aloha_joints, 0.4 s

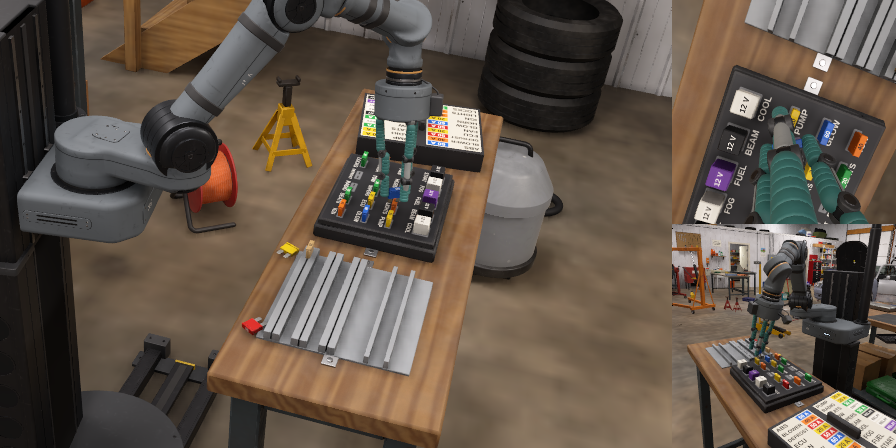R joints 14 -45 31 84 -39 81 50, 588 103 104, 10 -23 -97, -59 -80 13, 34. Torso joints 733. Base. Camera 499 -1274 927, -1 83 -55, 99 8 11
[0.239, -0.782, 0.536, 1.461, -0.677, 1.411, 0.869, 0.27, 0.733, 0.000, 0.000, 0.000]

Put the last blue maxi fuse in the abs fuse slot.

[0.267, -0.918, 0.486, 1.565, -0.609, 1.131, 0.452, 0.20, 0.733, 0.000, 0.000, 0.000]
